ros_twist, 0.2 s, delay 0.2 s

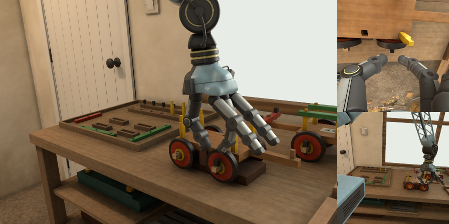R 601 -439 929, 1 -9 -100, 11 -99 9, 22, tips 0 -24 175, 30 124 157, 0 21 178, -30 125 157. Camera 123 -890 1181, 60 76 -26, 77 -63 -6

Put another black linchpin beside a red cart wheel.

twist: {linear: {x: 0.116, y: 0.199, z: 0.094}, angular: {x: 0.01, y: 0.01, z: 0.72}}
gripper: {position: 0.022}
thumb: {thumb_x: 0.000, thumb_y: 0.000, thumb_z: 0.000}
index: {index_x: 0.000, index_y: 0.000, index_z: 0.000}
middle: {middle_x: 0.000, middle_y: 0.000, middle_z: 0.000}
ring: {ring_x: 0.000, ring_y: 0.000, ring_z: 0.000}
